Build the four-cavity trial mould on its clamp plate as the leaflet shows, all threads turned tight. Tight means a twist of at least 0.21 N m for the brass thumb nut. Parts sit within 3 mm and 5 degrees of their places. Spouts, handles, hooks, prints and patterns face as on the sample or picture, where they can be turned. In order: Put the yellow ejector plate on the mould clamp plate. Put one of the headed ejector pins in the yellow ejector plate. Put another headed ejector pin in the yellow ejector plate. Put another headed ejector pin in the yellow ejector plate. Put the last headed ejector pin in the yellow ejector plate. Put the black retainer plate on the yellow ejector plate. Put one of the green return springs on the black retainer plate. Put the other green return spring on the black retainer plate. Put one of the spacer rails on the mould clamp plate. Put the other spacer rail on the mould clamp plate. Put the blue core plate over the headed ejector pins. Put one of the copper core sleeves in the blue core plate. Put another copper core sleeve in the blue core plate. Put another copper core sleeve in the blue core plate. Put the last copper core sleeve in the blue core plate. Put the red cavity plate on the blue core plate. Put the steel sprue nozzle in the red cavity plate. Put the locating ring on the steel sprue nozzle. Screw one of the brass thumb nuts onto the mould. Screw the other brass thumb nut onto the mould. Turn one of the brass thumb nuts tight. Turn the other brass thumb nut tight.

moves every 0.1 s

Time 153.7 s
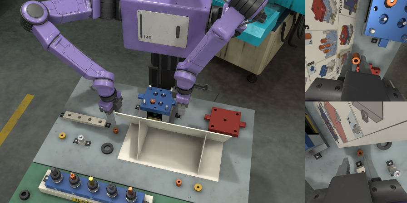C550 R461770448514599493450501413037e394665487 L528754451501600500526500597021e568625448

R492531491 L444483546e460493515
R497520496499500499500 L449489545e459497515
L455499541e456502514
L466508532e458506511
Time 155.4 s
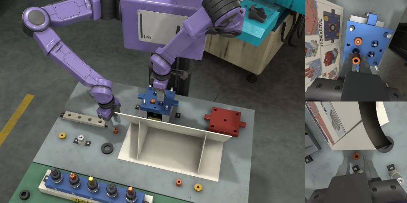C550 R459776447515599492450500413037e394670485 L509755469500600500526500597021e550630448

R500511500 L500505499e503511489
R500519500 L500510500
R500523500 L500512500
R500521500 L500513501e491509496
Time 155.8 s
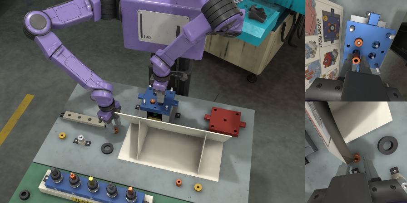C550 R459781447515599492450500413037e395673483 L509758468500600499526501597021e550633445

R500516500 L500512500e493511494
L500512500
R500504500499500500463 L501511500
R500502500 L500511500
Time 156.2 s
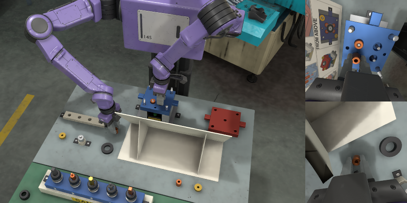C550 R459785447515599492450500413021e396675482 L509762468500600499526501597021e547636444

L500510500
L500509500
L500508500
hold
